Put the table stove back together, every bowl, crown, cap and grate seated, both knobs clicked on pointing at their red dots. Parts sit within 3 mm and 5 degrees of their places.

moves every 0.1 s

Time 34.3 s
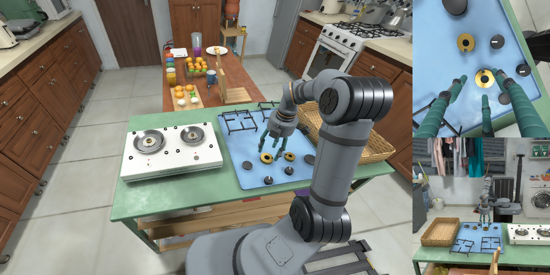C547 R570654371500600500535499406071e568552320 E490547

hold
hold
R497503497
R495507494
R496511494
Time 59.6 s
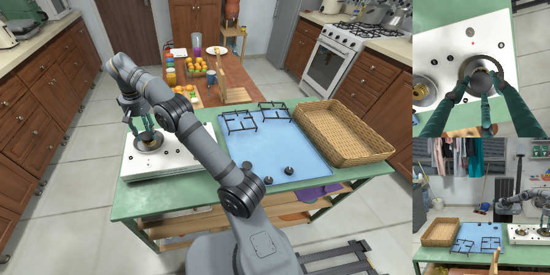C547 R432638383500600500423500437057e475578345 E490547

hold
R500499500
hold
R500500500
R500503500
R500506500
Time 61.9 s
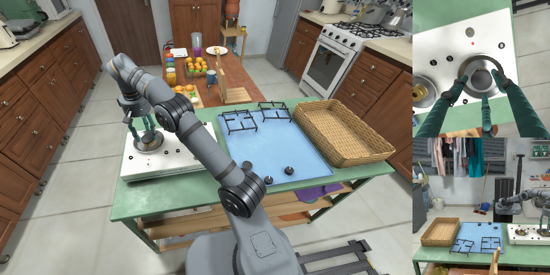C547 R433639383500600500423500437067e475578345 E490547

R508484499503500502500
R514487499504499503500
R518490497504499503500
R520492496505499504500
R522494496507499505500e544487485
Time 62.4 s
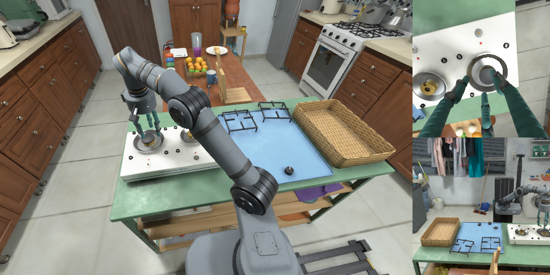C547 R440632382495600508423501436059e489570340 E490547

R525495496508499505500
R526496495508498505500
R525497494508498505500
R527498494509498504500
R530499494510498504500
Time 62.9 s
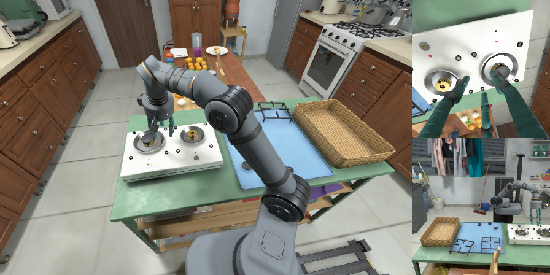C547 R454630380486596524425505434059e513563329 E490547

R532500494511498504500
R534500494512498503500
R538501493513498502500
R542502492514498501500
R548503491512498498500
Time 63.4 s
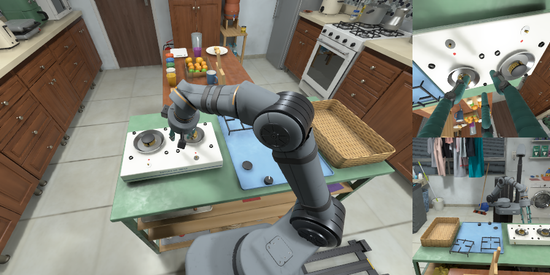C547 R473631376480586546427518434059e535555309 E490547

R553505490508498495500e534484471
R557509489504498493500e533482479
R561511488500499491500e530484485
R562513487494499489500
R562515486488498488500
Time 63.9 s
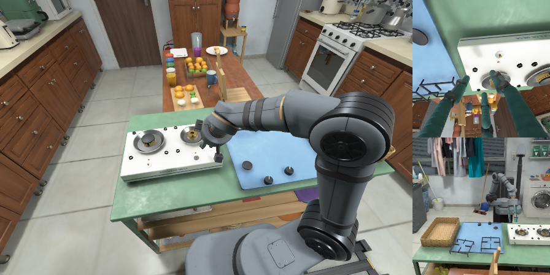C547 R504635370488586550433530433059e552547297 E490547

R561518486482497488500
R559519486477497490500
R556522485476497493500
R552524485476497496500
R541526488480497498500
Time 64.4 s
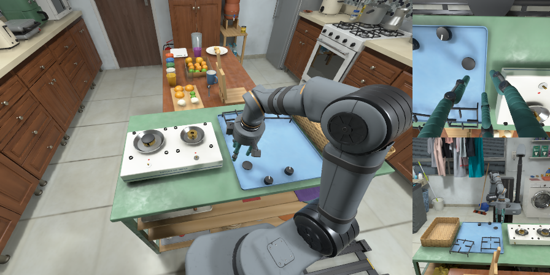C547 R535646362499599515441511420059e559547303 E490547

R527525492485498499500
R514520496491499499500
R505514498
R501508500
R500504500
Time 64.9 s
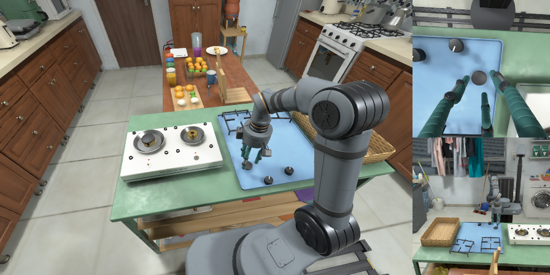C547 R543655359499600500442499418059e559550312 E490547

hold
hold
hold
R502503501
R503507502
R503511502
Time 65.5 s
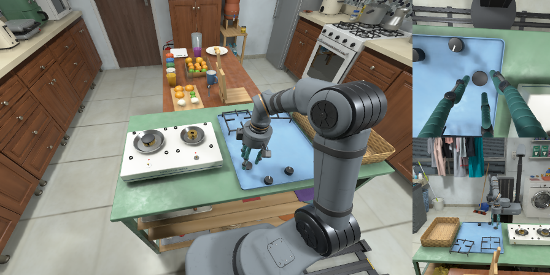C547 R543657360500600500442500418059e559551313 E490547

R502512502500500499500
R501511501
R500510500500500500481
R500507500
R500504500e501504499
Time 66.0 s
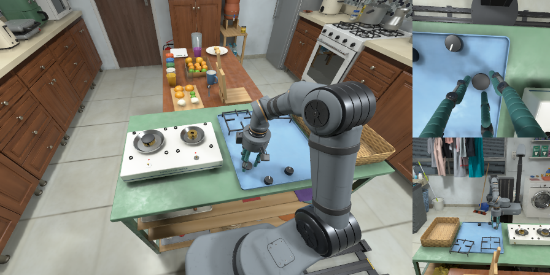C547 R544662360500600500442500418051e558553316 E490547

hold
hold
hold
R500495501500500500494
R499488501500501500500
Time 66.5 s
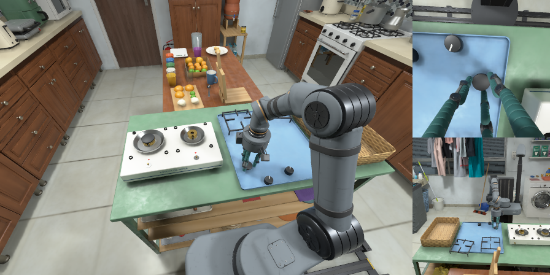C547 R544662360500600500442500418045e559553315 E490547

R494478503500503500500
R486471507500506500500
R472467515500510500500
R459467521500515500500
R451471524500519499500
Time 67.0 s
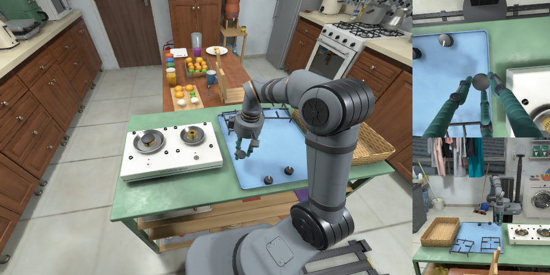C547 R535648365500600500433500426045e554551316 E490547

R449476525500520499500
R447478527500521500500
R447481527501520500500
R445483527501520500500
R445486527501520500500
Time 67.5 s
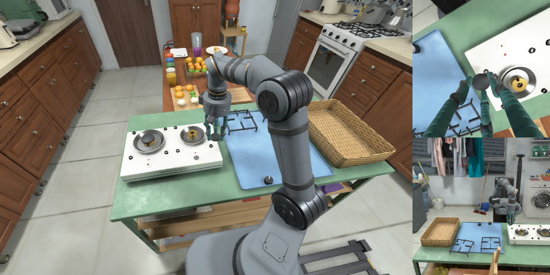C547 R505635380501600499409500459045e536555331 E490547

R447489527501520501500
R451494525501520501500
R462502519501516500500e468519521
R474510513501511500500
R488513507501506501500
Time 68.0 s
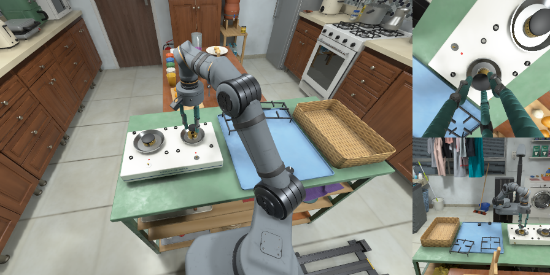C547 R483634391501600499401501489045e517564344 E490547

R497511503
R501507500
R500504500500500500500
R500502500
hold
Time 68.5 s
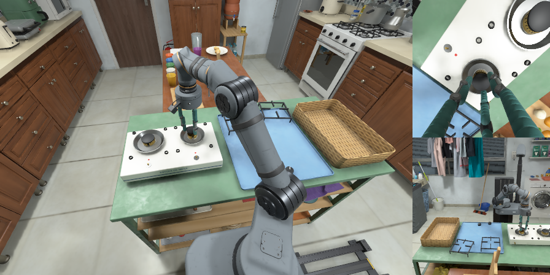C547 R481638392500600500400500492045e516566345 E490547

hold
hold
hold
R501504500
R501509500
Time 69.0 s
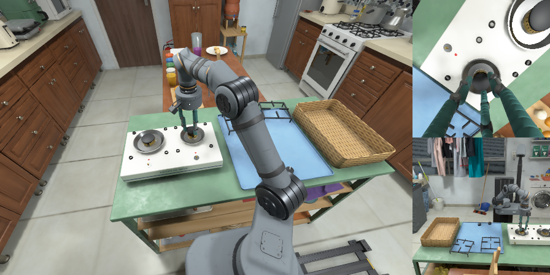C547 R482638392500600500400500492045e517566345 E490547

R501509500
R500507500
R500505500
R500504500
hold
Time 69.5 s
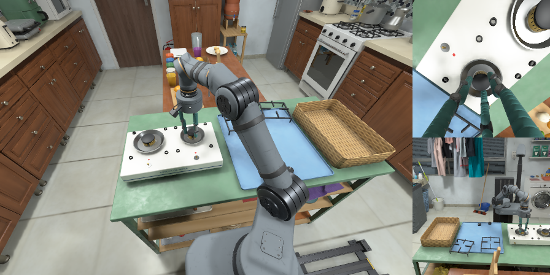C547 R482642392500600500400500492045e517567345 E490547

hold
hold
R500500500500500500510
hold
hold
hold
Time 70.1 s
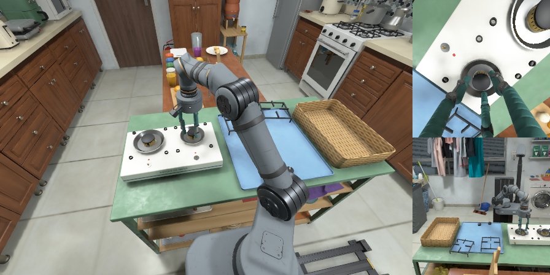C547 R482642392500600500400500492055e517567345 E490547

hold
hold
R500494500
R501488501
R503482502502502501500
R508480505506505502473
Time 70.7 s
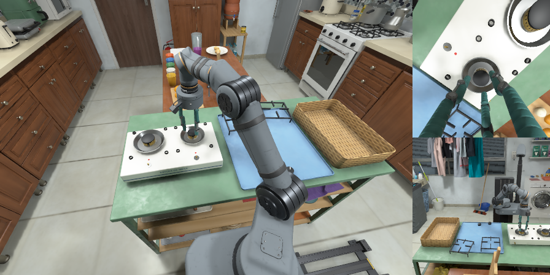C547 R483636393499600502400499494055e518565344 E490547

R518484510511510505500
R527490515516515508500
R535495519518521511500
R538497520519524514500
R539500521518526516500
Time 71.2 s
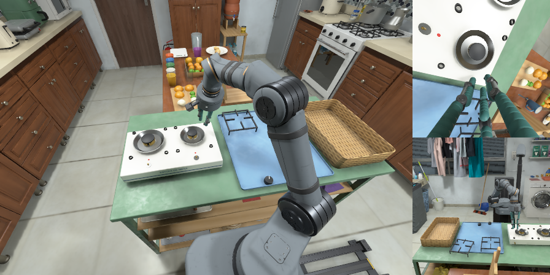C547 R499633402488593535405479525028e537558330 E490547

R539501520517526518500
R539503520514526519500e533502470
R540503520511525519500
R544505521505526518500
R547508523499527519500
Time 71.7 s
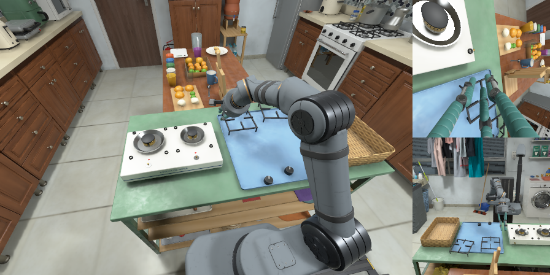C547 R521634413483579559439445557028e554558317 E490547

R549509524496528519500
R550509524495529519500
R550509524494530519500
R549511524493529518500
R549512526494529517500
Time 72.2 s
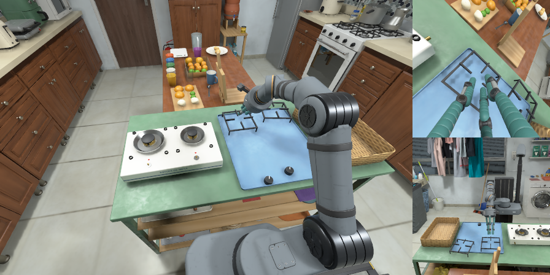C547 R545639424486580558493441580028e564564325 E490547

R546514526495527516500e517518524
R536516524496522513500e514522523
R525517522496517510500e509518524
R512515516498510505500e503513518
R503512510500504502500
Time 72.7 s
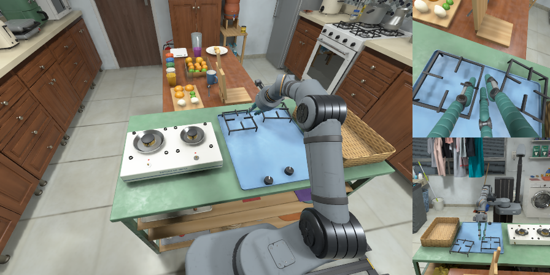C547 R562648436489582556536451579028e570573337 E490547

R499506505
R499502502
R499501501
hold
hold
R500503501500501499500
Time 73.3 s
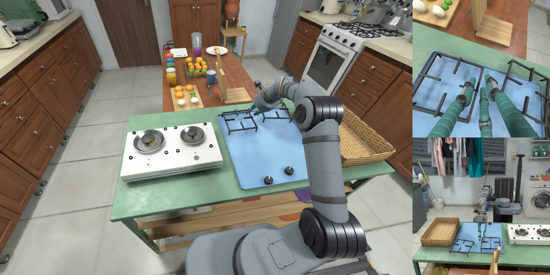C547 R562649438489582556536450579028e570574339 E490547

R500506502
R499508504
R500509505500501500500
R500511506
R499511507
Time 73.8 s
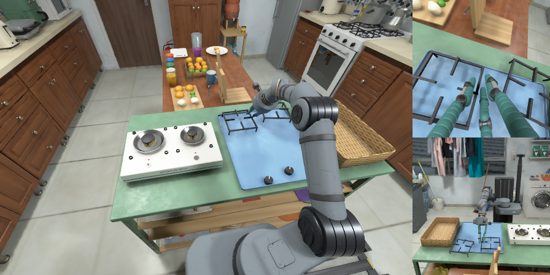C547 R562654440491582556537450578028e569577341 E490547

R499510508
R498510507
R499509506
R499508505501500500472
R500505504
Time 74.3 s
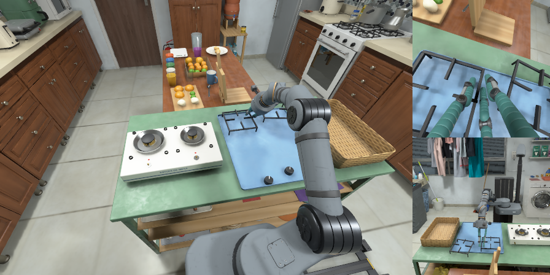C547 R562658443491582556537450578028e569581345 E490547

R500502503
R500501501
R499501500
hold
hold
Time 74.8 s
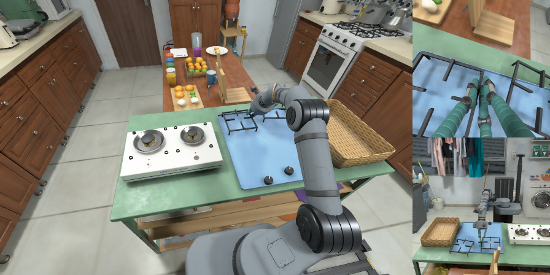C547 R562659444491581557537450578014e569581346 E490547

hold
hold
R500496499
R499489499
R495476498
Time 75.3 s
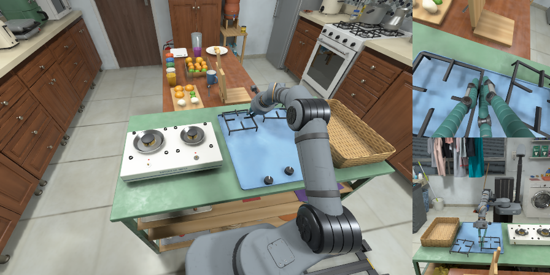C547 R561658443491582557537450578013e568580345 E490547

R488465496
R477457489
R466455485
R457459481499500501500
R452465479499500502500e480482483
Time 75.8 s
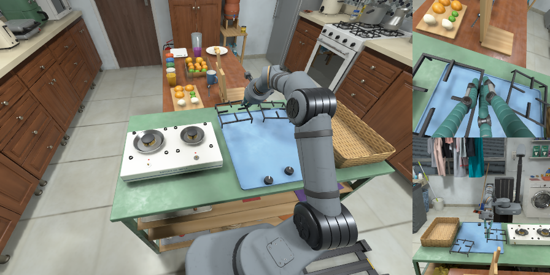C547 R548637438491581557537449578013e561567338 E490547

R448471478
R447475477
R445482476
R444486475499499502500
R444490475
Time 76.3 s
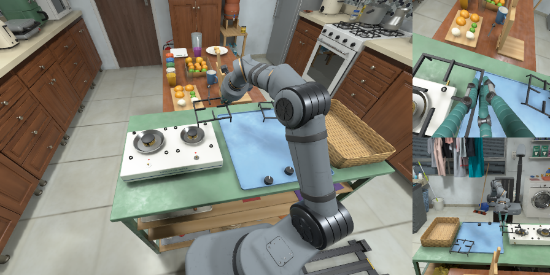C547 R519626426490581558537449578013e549560329 E490547

R444493475
R442496475499500502500
R442500475
R443502475499499502500
R443504474e471507497
